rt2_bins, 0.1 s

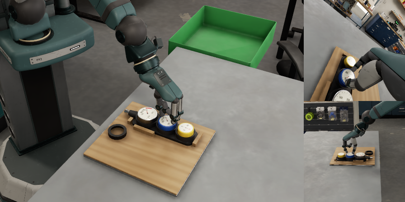R 675 110 63, -1 1 -100, 99 14 -1, 13, tips 15 27 124, 15 68 125, 6 43 75. Camera 1266 -374 726, -63 46 -63, 59 81 0

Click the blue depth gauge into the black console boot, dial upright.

0 128 128 128 136 128 117 165 128 126 128 128 130 128 128 128 128
